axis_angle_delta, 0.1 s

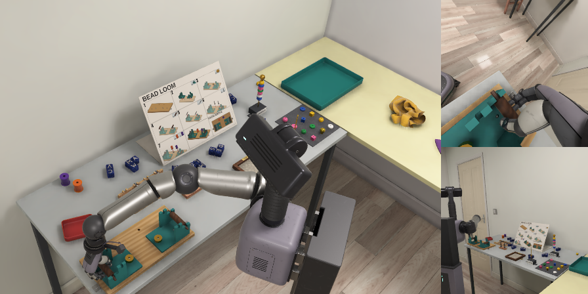R 509 149 867, -20 -44 -88, 32 81 -48, 22, tips 13 21 105, 20 57 105, 5 55 106, -8 36 47. Base. Camera -48 847 2210, 22 -70 -68, -93 -35 7

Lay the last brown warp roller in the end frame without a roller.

position: 0.1 0.3 0.5; gripper: 2.5; thumb: 0.0 -0.1 0.0; index: 0.0 0.1 0.0; middle: 0.0 0.3 0.0; ring: 0.0 0.0 0.1
